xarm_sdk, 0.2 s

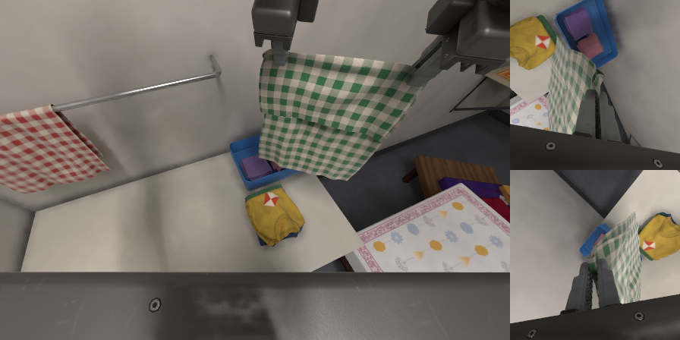R 407 -254 602, 40 -11 -91, -87 25 -42, 9. L 466 -44 601, 41 -12 -91, 87 -24 42, 3. Base. Head 0 56. Camera 119 0 759, 56 0 -83, 0 -100 0
right.set_servo_cartesian([406.6, -253.7, 601.9, -155.3, 0.2, -105.8])
right.set_gripper_position(68)
left.set_servo_cartesian([466.5, -44.3, 601.0, 155.0, 0.1, 74.3])
left.set_gripper_position(20)
base.move(0.0, 0.0, 0.0)
head.move(0.0, 56.0)

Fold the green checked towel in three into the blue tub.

right.set_servo_cartesian([408.7, -254.1, 601.1, -155.4, 0.1, -105.8])
right.set_gripper_position(40)
left.set_servo_cartesian([468.9, -44.2, 600.1, 155.1, 0.1, 74.3])
left.set_gripper_position(39)
base.move(-0.4, 0.0, 0.0)
